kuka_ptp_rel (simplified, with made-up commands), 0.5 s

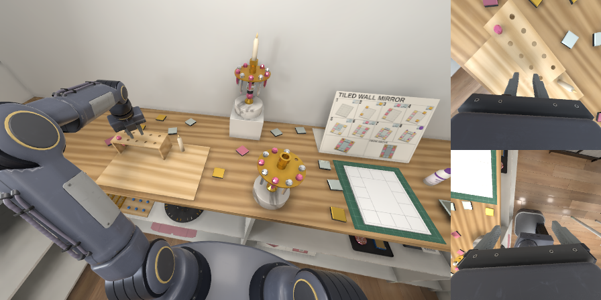R joints -3 -32 -27 88 -35 110 41, 117 -483 1192, 0 0 -100, -98 -21 0, 110. L joints 16 19 -4 82 -26 60 29, 497 454 1028, 19 16 -97, 67 -75 1, 29. Torso joints 494. Base. Head 8 49. Camera 48 11 1504, 65 9 -75, 14 -99 0

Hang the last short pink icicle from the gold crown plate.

L: PTP_REL {A1 10.33, A2 14.54, A3 -1.86, A4 -24.37, A5 3.95, A6 6.08, A7 0.67}
